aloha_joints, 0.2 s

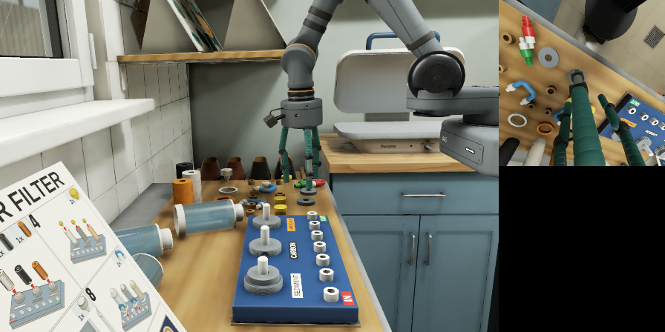R joints -12 27 26 128 -13 32 87, 484 -55 924, -4 -3 -100, -96 29 3, 74. Torso joints 792. Base. Camera 545 945 1207, 7 -97 -24, -100 -7 -3
[-0.202, 0.468, 0.452, 2.232, -0.224, 0.563, 1.522, 0.58, 0.792, 0.000, 0.000, 0.000]

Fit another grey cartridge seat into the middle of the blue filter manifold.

[-0.190, 0.502, 0.493, 2.248, -0.233, 0.492, 1.565, 0.58, 0.793, 0.000, 0.000, 0.000]
